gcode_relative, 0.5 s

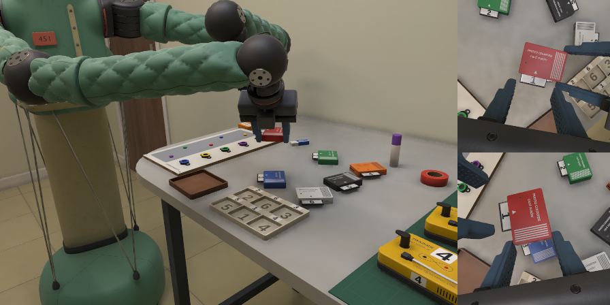R 848 355 917, -42 38 -82, 67 74 0, 49. L 781 358 960, 21 23 -95, 75 -67 0, 48. Camera 1453 -57 1141, -84 42 -33, 46 88 -5

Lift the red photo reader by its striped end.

T1 G91 G1 X-1.5 Y-0.1 Z1.7 A0.0 B0.0 C0.0 S35.6
T2 G91 G1 X-0.2 Y0.6 Z-0.9
